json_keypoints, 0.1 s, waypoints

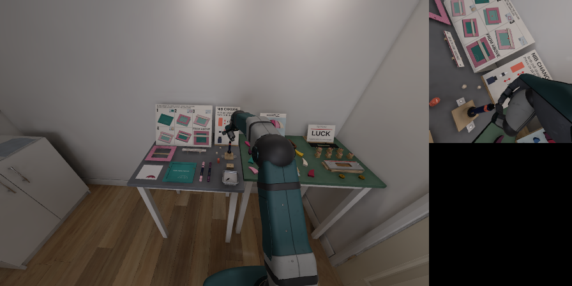R 759 38 143, 4 -17 -98, 96 27 0, 0, tips 17 36 106, 19 55 108, 7 45 63. Camera 27 170 666, 80 -3 -60, -4 -100 0
{"arm": {"points": [754.1, 57.7, 261.3, 749.8, 34.9, 143.1, 769.0, 40.3, 143.1], "thumb": [17.5, 36.0, 105.7], "index": [18.8, 54.5, 107.8], "middle": [6.8, 44.6, 62.8]}}

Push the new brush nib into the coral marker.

{"arm": {"points": [753.0, 57.9, 261.1, 749.3, 34.9, 142.9, 768.5, 40.6, 142.9], "thumb": [17.7, 41.0, 103.6], "index": [19.9, 48.9, 104.6], "middle": [6.8, 44.7, 62.8]}}
